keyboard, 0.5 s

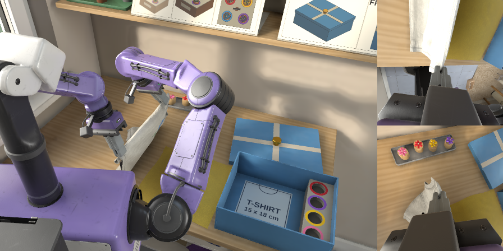R -81 683 959, 42 86 27, 83 -25 -49, 4. L -193 683 704, 29 95 -12, 87 -31 -38, 3. Base. Camera 841, 1 64 77, 100 -1 0

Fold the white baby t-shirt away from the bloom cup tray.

R> a9 f24 w4 k1 x1 L> a10 f23 w4 k3 l7 x3
